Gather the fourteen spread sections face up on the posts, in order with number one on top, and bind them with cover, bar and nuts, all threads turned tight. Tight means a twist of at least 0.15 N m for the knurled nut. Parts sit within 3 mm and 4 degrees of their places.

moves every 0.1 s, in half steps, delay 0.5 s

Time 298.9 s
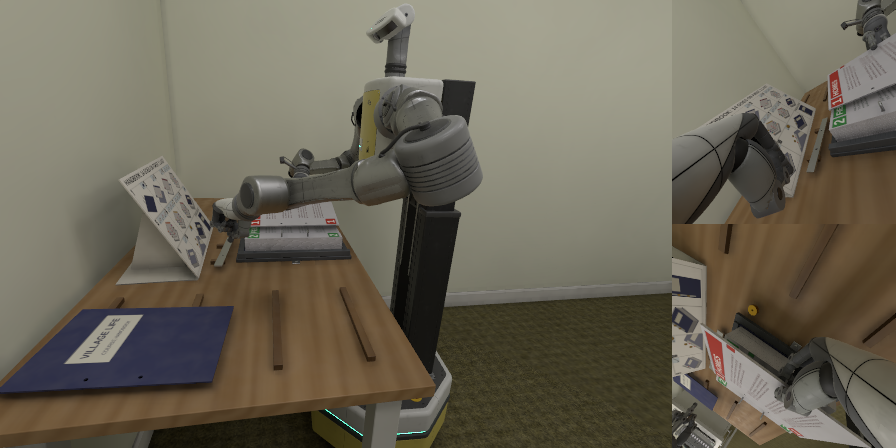C518 R462572551507502400490600501000t519551632i525566634m506565633r488547560e523549661 L435574444473593526566537435000t522453587i519450634m506453580r489457572e535511370

Rt502532480
Rt502532480
R505496491497500500500t502532480m499487494
R507494472496498502500t502532480
R509492456t502532480
R510490452496500502500t502532480
R509492456t502532480
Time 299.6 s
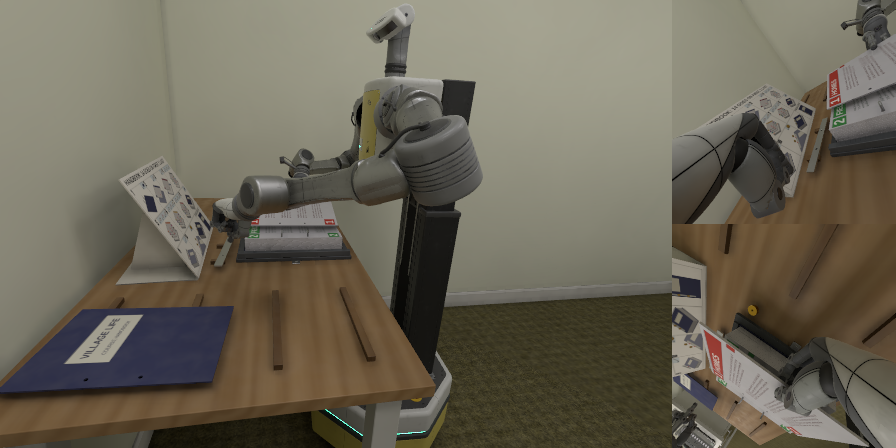C518 R462572551507502400490600501000t519551632i525566634m507565634r488547560e523549661 L435574444473593526566537435000t522453587i519450634m506453580r489457572e535511370

R508496463t502532480
R508502471t502532480
R507506478t502532480
R504510485t502532480
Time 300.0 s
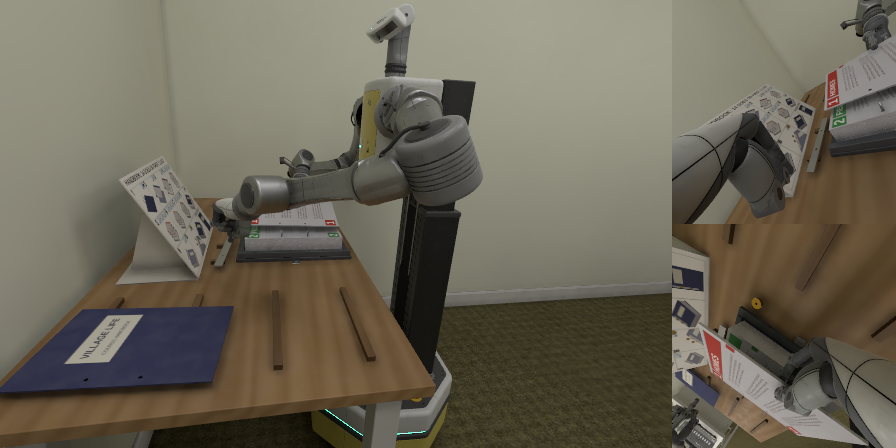C518 R463571545508500400490599500000t519551632i525566634m507565634r488547560e520552659 L435574444473593526566537435000t522453587i519450634m506453580r489457572e535511370

R502518494t502532480
R503516500t502532480
Rt502532480
R502500501t502532480
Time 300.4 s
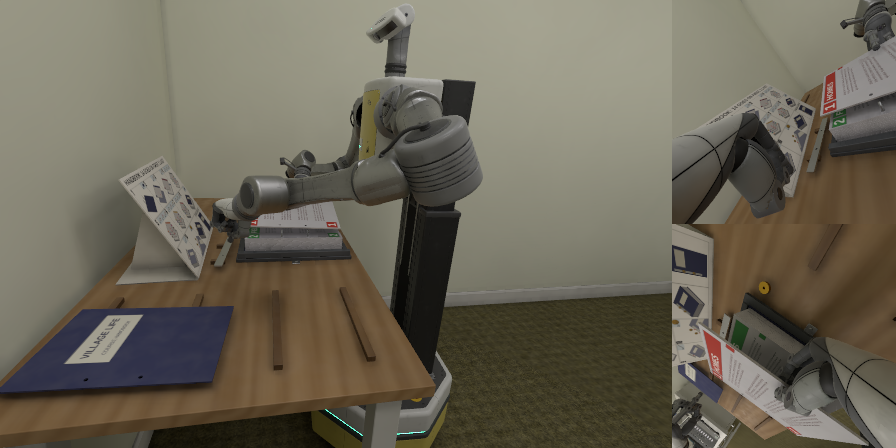C518 R464571536508499400489599498000t519551632i525566634m507565634r488547560e517557654 L435574444473593526566537435000t522453587i519450634m506453580r489457572e535511370

Rt502532480
Rt502532480
Rt502532480
Rt502532480
